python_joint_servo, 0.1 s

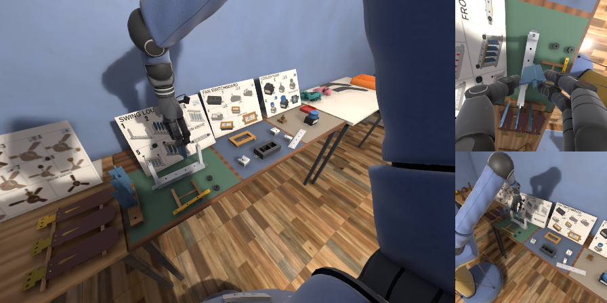R joints 139 8 -128 110 -46 37 -19, 663 66 222, -1 1 -100, -87 -49 0, 37, tips 0 -31 176, 15 33 178, -15 23 176. Torso joints 565. Base. Camera 138 -22 588, 73 -17 -66, -23 -97 0
arm.servo_j([2.425, 0.140, -2.234, 1.916, -0.795, 0.642, -0.340])
arm.gripper.move(0.037)
arm.move_thumb(0.000, -0.031, 0.176)
arm.move_index(0.015, 0.033, 0.178)
arm.move_middle(-0.015, 0.023, 0.176)
torso.move(0.565)
base.move(0.000, 0.000, 0.000)

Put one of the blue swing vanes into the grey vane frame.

arm.servo_j([2.388, 0.164, -2.256, 1.894, -0.825, 0.612, -0.241])
arm.gripper.move(0.022)
arm.move_thumb(0.000, -0.024, 0.175)
arm.move_index(0.015, 0.021, 0.176)
arm.move_middle(-0.015, 0.024, 0.177)
